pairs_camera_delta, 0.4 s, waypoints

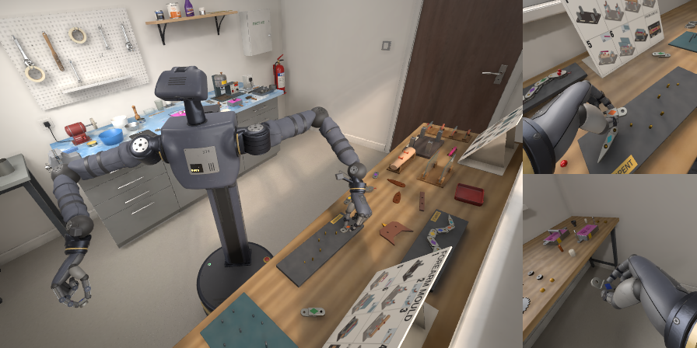R -537 374 753, 59 81 2, -64 48 -60, 6, tips 15 33 124, 15 63 125, 6 45 63, -10 42 56, -22 41 51. L 344 207 991, -34 86 37, -39 -49 78, 5, tips 15 -33 124, 16 -61 126, 7 -45 63, -10 -42 56, -22 -41 51. Base. Camera 824, -9 -82 -56

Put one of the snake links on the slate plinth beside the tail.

R: position x=+1 y=+0 z=+0 grip=-6 thumb thumb_x=+2 thumb_y=+12 thumb_z=-4 index index_x=+1 index_y=-11 index_z=-3 middle middle_x=+0 middle_y=+0 middle_z=+0 ring ring_x=+0 ring_y=+0 ring_z=+0 little little_x=+0 little_y=+0 little_z=+0 | L: position x=-18 y=+3 z=+20 rotation rx=+0.9 ry=+3.0 rz=+0.2 grip=-5 thumb thumb_x=+1 thumb_y=-15 thumb_z=-5 index index_x=+2 index_y=+15 index_z=-5 middle middle_x=+0 middle_y=+0 middle_z=+0 ring ring_x=+0 ring_y=-1 ring_z=+0 little little_x=+0 little_y=+0 little_z=+0 | base forward=+0 left=+0 turn_left=+0.0
